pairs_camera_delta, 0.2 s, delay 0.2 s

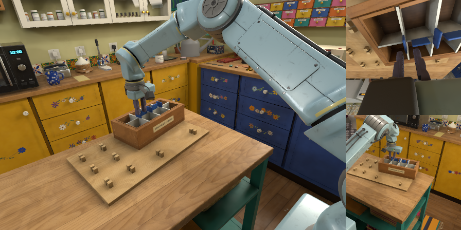R -126 -15 715, 5 89 45, 62 -38 69, 20. Base. Camera 1279, -5 -90 -44

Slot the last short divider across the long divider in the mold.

position x=+22 y=-51 z=-56 grip=+48 | base forward=+0 left=+0 turn_left=+0.0
